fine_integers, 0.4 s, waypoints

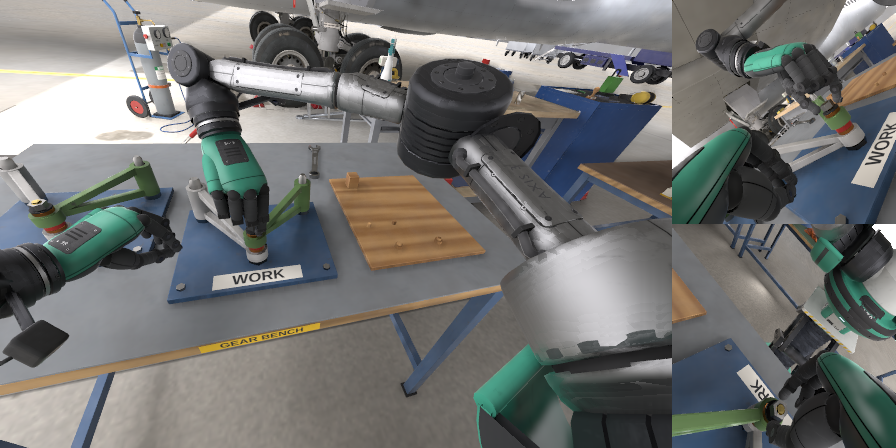R 503 -119 92, 0 1 -100, -100 -7 0, 15, tips 15 26 124, 15 68 126, 7 43 74, -10 41 66, -22 39 59. L 532 10 56, 36 -47 -80, -48 65 -60, 0, tips 15 -41 123, 21 -51 125, 4 -50 125, -12 -51 122, -27 -53 110. Base. Head -31 30. Camera 169 -46 372, 62 -45 -64, -51 -86 11
50280,-11860,9243,-22910,21401,17,1455,1491,2577,12444,1528,6769,12555,666,4295,7381,-958,4063,6594,-2162,3922,5918,53202,1031,5585,-8798,26621,-8757,0,1472,-4116,12346,2113,-5115,12545,401,-4989,12452,-1227,-5116,12169,-2715,-5256,10953,0,0,0,-5428,5173

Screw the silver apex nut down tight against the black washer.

50300,-11951,9240,-22883,21449,-42,729,1491,3077,12444,1528,6269,12555,662,4304,7402,-959,4065,6608,-2147,3923,5921,53215,954,5559,-8801,26627,-8749,0,1550,-4392,12257,2082,-4912,12454,432,-4913,12457,-1227,-5109,12170,-2710,-5252,10954,-17,-94,-3,-5422,5174
